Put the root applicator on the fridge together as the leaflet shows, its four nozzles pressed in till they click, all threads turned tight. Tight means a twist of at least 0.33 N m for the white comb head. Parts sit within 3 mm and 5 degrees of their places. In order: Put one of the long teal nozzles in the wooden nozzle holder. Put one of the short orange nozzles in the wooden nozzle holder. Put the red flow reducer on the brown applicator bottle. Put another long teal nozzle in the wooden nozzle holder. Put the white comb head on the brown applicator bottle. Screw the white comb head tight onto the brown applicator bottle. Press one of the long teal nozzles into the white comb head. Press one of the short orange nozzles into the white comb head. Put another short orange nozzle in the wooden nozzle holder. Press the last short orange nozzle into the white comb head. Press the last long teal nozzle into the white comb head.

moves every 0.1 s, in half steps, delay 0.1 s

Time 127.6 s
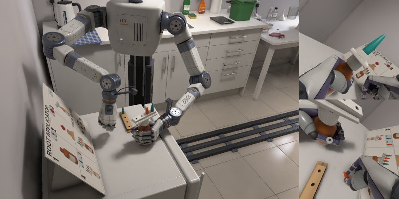C536 R460689459492594533507534406002t515533624i516557626m507544566r490541559l479540553e392612507 L487682444401506491491504600000t516465621i522444623m505456620r488452619l473439608e575673542

R514500505519482468500t501507498i501493498
R514498505519482466500
R515500507515484464500
R515498507511490465500
R515498507505498465500
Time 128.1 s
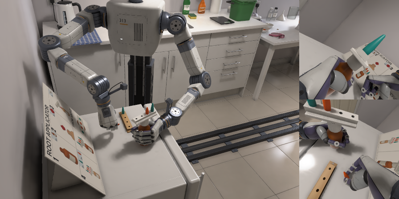C536 R465688461512588546532540414002t515533624i516557626m507544566r490541559l479540553e387620511 L487682444401506491491504600000t516465621i522444623m505456620r488452619l473439608e575673542

R517498508499504462500
R515500511496508460500
R515498511494510458500e461536538
R515498511494510460500t502509498i501492498e465538539 Lt501475491i498513495r500501500l501502500
R517500512494510460500t502508498i501493498
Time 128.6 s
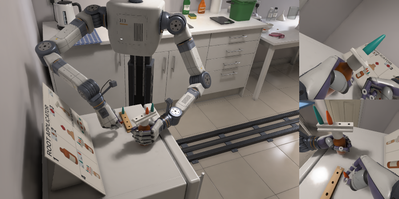C536 R470687463541580543540527412002t515533624i516557626m507544566r490541559l479540553e379629519 L487682444401506491491504600000t516465621i522444623m505456620r488452619l473439608e575674541

R517500512496510460500
R517500510494510460500 Li499513495r500501500l500502500
R519502510494510458500t501507499
R519502512494510460500t501508498i501492497
R515506511497510464500t501510497i501491497m500501499r500501499 Li499512496r500499500
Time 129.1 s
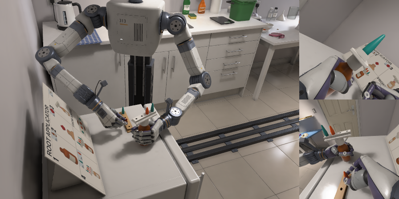C536 R476686466569563535538509408002t516533625i516557626m507544566r490541559l479540553e376643531 L487682444401506491491504599000t516465621i521446622m505456620r488451620l473438608e575674541

R511512507497508470500t501507498i501494498
R506518503498506480500t501508498i501493498 Li499511496r500501500
R506518501t501507498m500500501 Lr500503499
R504514500500502496500i501493498m500499501r500500501
R502508500 Lr500501500
